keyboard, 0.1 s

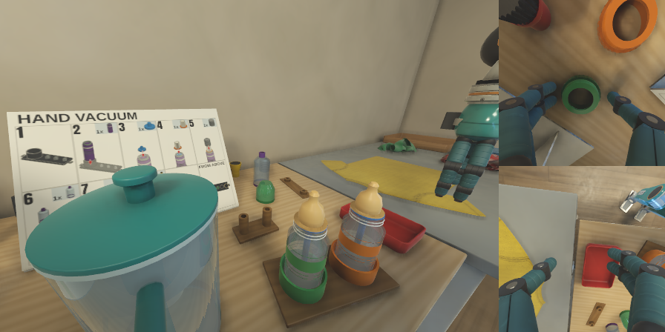R 399 148 293, -1 100 -1, -79 -1 -61, 76, tips 0 -47 146, 12 46 146, -12 46 147. L -426 265 111, -2 100 -2, 41 2 91, 76, tips 0 47 145, 12 -46 147, -12 -46 147. Base. Head -5 21. Camera 1062, 0 35 94, 100 0 0

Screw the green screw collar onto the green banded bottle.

-
